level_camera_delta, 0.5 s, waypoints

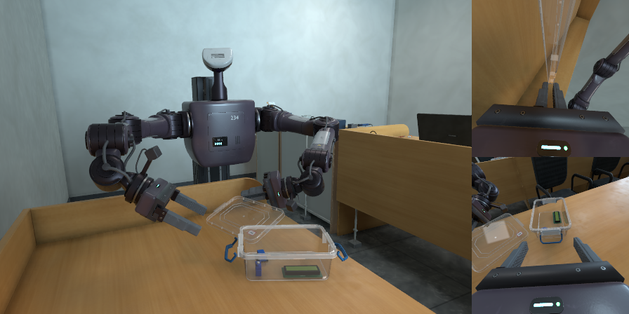R -89 259 609, 86 50 -1, -1 0 -100, 94. L 22 317 914, -95 24 22, -29 -94 -20, 9. Camera 1123, -1 20 98, 100 3 0

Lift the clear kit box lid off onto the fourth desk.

R499500500501499499500 L500500500499500501515
